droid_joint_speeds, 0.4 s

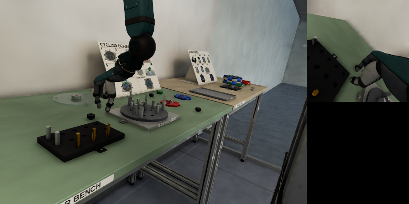R joints -2 80 113 -53 -1, 474 29 77, 4 -1 -100, 100 5 4, 10, tips 15 29 124, 15 65 126, 6 43 73. Torso joints 980. Base. Camera -18 490 297, 53 -81 -27, -81 -57 12

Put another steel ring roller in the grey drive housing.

[-0.55, 0.02, -0.21, 0.19, 0.01, 0.89, 0.000, 0.000, 0.000, 0.000, 0.000, 0.000, 0.001, 0.002, 0.004, 0.000, 0.000, 0.000, 0.000]
